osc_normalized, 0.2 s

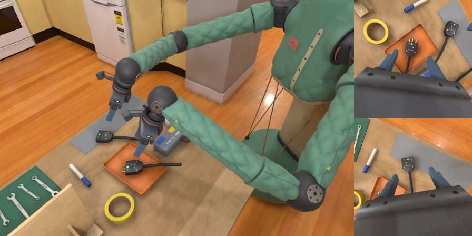R 991 -47 143, 43 -15 -89, -33 -94 0, 80. L 932 168 153, 43 -13 -89, -27 -96 1, 74. Camera 984 719 792, -24 -68 -70, -94 34 -1

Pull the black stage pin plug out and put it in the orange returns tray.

done
